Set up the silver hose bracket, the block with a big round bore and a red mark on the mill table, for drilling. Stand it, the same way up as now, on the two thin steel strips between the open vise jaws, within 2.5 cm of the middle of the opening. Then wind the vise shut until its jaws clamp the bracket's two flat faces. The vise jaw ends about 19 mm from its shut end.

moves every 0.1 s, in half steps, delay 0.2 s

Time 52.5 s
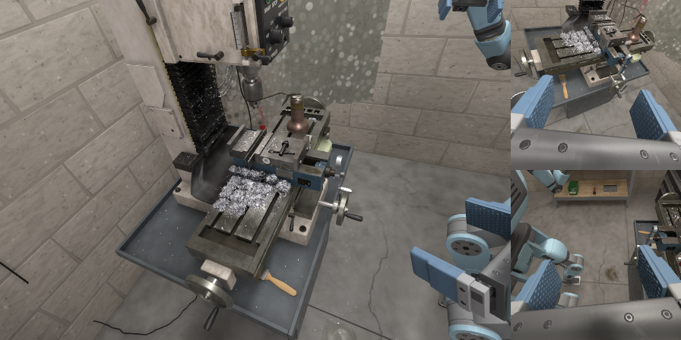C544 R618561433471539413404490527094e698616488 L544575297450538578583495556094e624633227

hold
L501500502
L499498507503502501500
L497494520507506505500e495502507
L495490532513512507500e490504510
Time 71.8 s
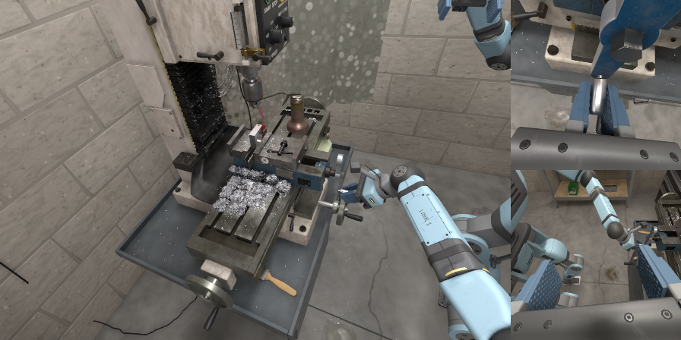C544 R618561433471538412404490528094e698616488 L543660383431565533543500590016e574616269

hold
hold
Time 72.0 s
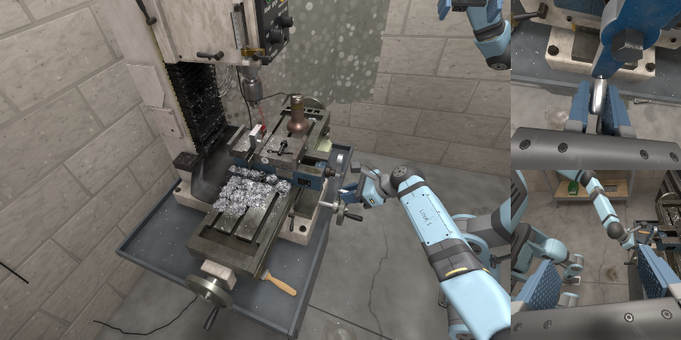C544 R618561433471539412404490527094e698616488 L542660382430564532542500591040e574616268

L504500498
L513498495
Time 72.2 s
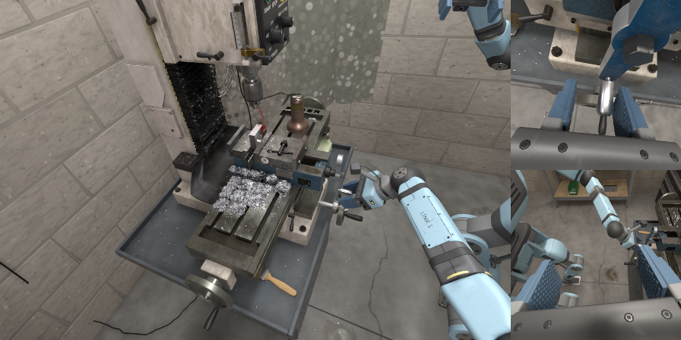C544 R618561433471539413404490527094e698616488 L542660382430564532542500591045e574616268

L526492486
L540488478
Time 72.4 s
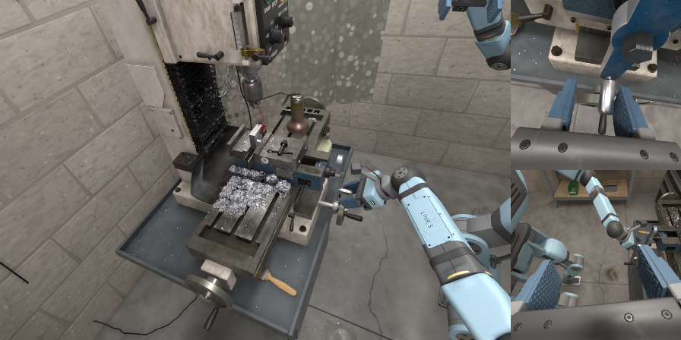C544 R618561433471538412404490528094e698616488 L543660381430564532542500591045e574616267

L551480468
L557474453
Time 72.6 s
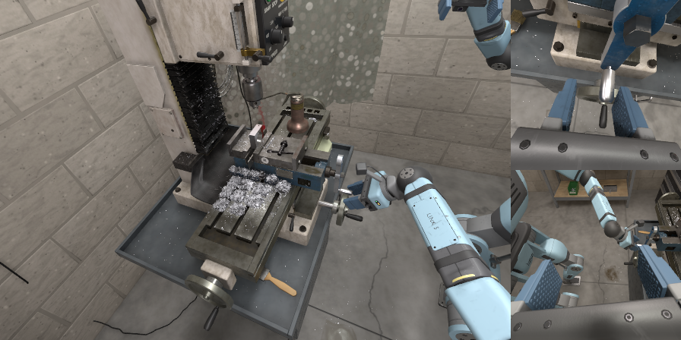C544 R618561433471539413404490527094e698616488 L548658379430564532542500591045e575617265

L551470447
L540472449
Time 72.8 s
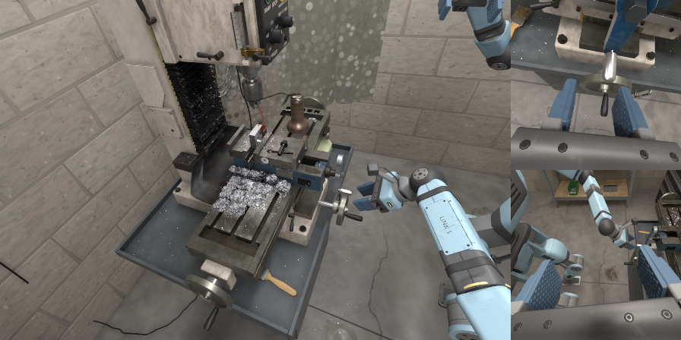C544 R618561433471538412404490527094e698616488 L554655374430564532542500591045e576617259

L529478461
L519486476
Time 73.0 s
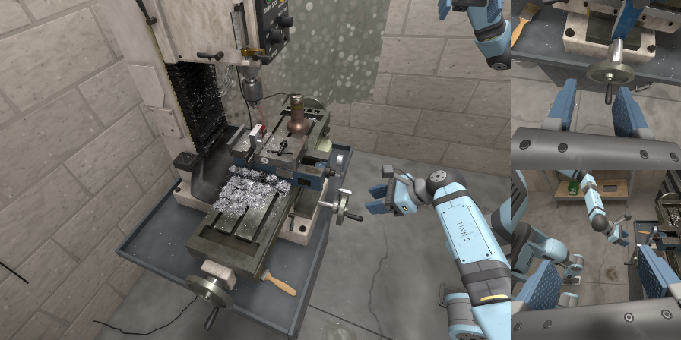C544 R618561433471539413404490527094e698616488 L559652368430564532542500591045e577616254

L509492486
hold
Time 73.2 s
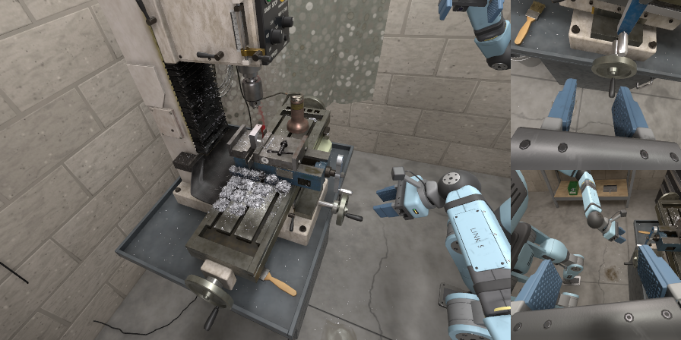C544 R618561433471539413404490527094e698616488 L562650365430564532542500591045e577615251

hold
hold
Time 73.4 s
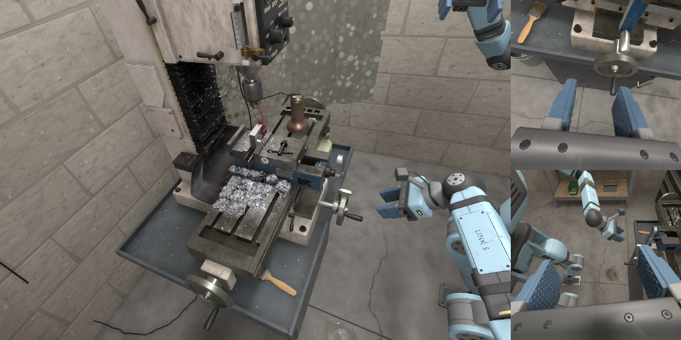C544 R618561433471539413404490527094e698616488 L562650364430564532542500591045e577615251

hold
hold
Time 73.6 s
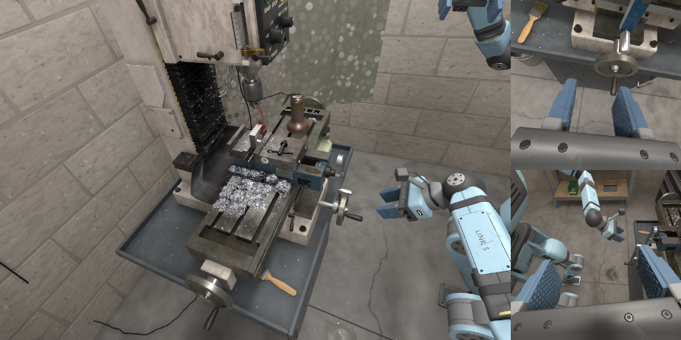C544 R618561433471539413404490527094e698616488 L562650364430564532542500591045e577615251

hold
hold
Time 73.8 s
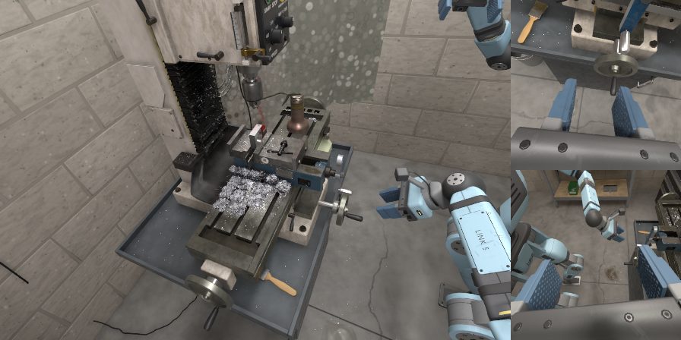C544 R618561433471539413404490527094e698616488 L562650364430564532542500591045e577615251

hold
hold
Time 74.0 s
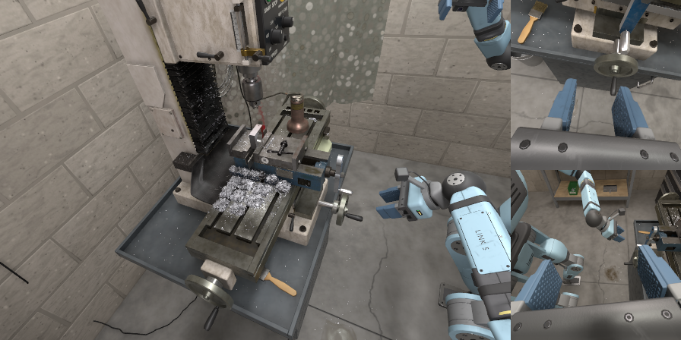C544 R618561433471539413404490527094e698616488 L562650364430564532542500591045e577615251

hold
hold
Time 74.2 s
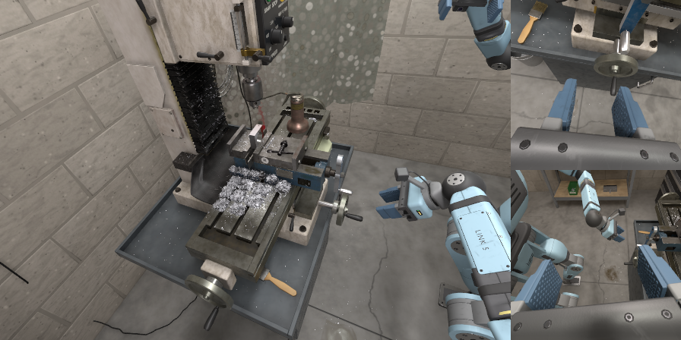C544 R618561433471539413404490527094e698616488 L562650364430564532542500591045e577615251

done
